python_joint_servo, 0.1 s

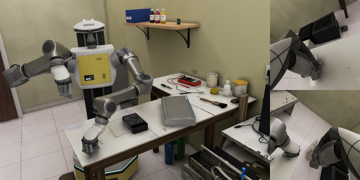R joints 82 48 -49 100 66 -88 50, 721 -122 272, 0 1 -100, 97 26 1, 0, tips 20 48 119, 20 58 119, 7 47 77, -11 44 69. L joints 73 23 -64 71 67 -54 12, 774 -53 4, 0 0 -100, -65 76 0, 0, tips 18 -44 123, 19 -58 123, 7 -47 80, -11 -44 71. Torso joints 523. Base. Camera 1689 17 649, -92 15 -36, 19 98 -6
right.servo_j([1.423, 0.841, -0.848, 1.754, 1.155, -1.537, 0.871])
right.gripper.move(0.000)
right.move_thumb(0.020, 0.048, 0.119)
right.move_index(0.020, 0.058, 0.119)
right.move_middle(0.007, 0.047, 0.077)
right.move_ring(-0.011, 0.044, 0.069)
left.servo_j([1.273, 0.406, -1.122, 1.245, 1.172, -0.951, 0.203])
left.gripper.move(0.000)
left.move_thumb(0.018, -0.044, 0.123)
left.move_index(0.019, -0.058, 0.123)
left.move_middle(0.007, -0.047, 0.080)
left.move_ring(-0.011, -0.044, 0.071)
torso.move(0.523)
base.move(0.000, 0.000, 0.000)

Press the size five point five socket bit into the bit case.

right.move_thumb(0.023, 0.063, 0.111)
right.move_index(0.023, 0.046, 0.111)
right.move_middle(0.007, 0.047, 0.074)
right.move_ring(-0.011, 0.044, 0.066)
left.servo_j([1.279, 0.409, -1.119, 1.249, 1.176, -0.959, 0.204])
left.move_thumb(0.019, -0.048, 0.121)
left.move_index(0.020, -0.054, 0.121)
left.move_middle(0.007, -0.047, 0.076)
left.move_ring(-0.011, -0.044, 0.069)
